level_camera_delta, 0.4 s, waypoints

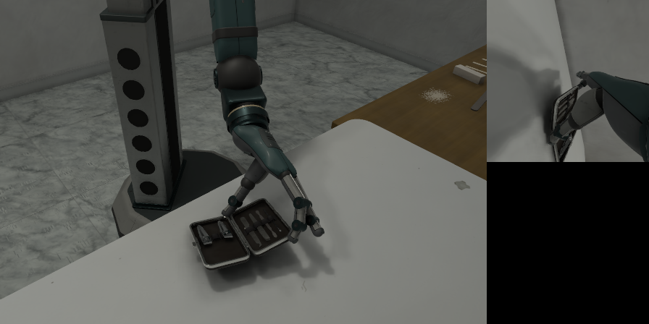R 31 425 409, -27 77 -58, 69 -26 -67, 96, tips 11 -9 124, 26 142 100, 3 122 115. Camera 451, 2 61 79, 100 -3 0

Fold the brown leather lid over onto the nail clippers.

R500500500500500500500t499503501i500500500m500496501
